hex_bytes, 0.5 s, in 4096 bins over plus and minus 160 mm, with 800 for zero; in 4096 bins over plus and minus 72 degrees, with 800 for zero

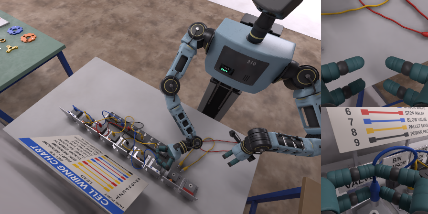R 25 826 223, -89 7 -45, -45 0 89, 0, tips 19 -5 107, 19 6 107, -19 13 108, -19 -12 107. L 390 775 236, 0 100 1, 89 -1 46, 25, tips 19 21 109, 19 -20 109, -19 -21 109, -19 20 109. Base. Camera 930, 5 84 54, 100 -6 0

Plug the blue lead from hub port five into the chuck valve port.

76B7F17FF7FE7F07F1FFF800800800800800800800800800800800800800800800800800800C70800800800800800800800800800800800800800800800
